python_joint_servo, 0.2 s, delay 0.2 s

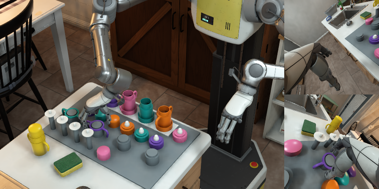R joints 82 36 -91 70 -123 77 -76, 737 -166 62, 0 0 -100, 71 -70 0, 73, tips 11 6 134, 26 95 136, 7 95 135, -11 44 71. L joints 28 76 -35 136 44 -75 65, 552 333 183, 0 0 -100, -100 -1 0, 104, tips 9 10 133, 25 -112 135, 7 -113 135, -11 -113 131. Torso joints 838. Base. Camera 1700 908 1366, -59 -51 -63, -63 77 -3
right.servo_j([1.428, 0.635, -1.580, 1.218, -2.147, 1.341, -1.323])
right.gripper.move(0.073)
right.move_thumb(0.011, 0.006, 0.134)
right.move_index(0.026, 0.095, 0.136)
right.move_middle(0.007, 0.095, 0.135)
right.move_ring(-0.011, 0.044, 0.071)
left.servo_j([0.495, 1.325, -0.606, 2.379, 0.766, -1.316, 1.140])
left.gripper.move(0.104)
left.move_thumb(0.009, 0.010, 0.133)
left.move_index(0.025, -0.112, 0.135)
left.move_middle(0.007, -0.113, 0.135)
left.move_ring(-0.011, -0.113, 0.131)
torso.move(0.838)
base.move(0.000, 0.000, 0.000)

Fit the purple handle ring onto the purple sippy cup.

right.servo_j([1.422, 0.630, -1.583, 1.214, -2.153, 1.336, -1.318])
right.gripper.move(0.041)
right.move_thumb(0.013, 0.017, 0.134)
right.move_index(0.026, 0.085, 0.135)
right.move_middle(0.007, 0.085, 0.135)
right.move_ring(-0.011, 0.044, 0.070)
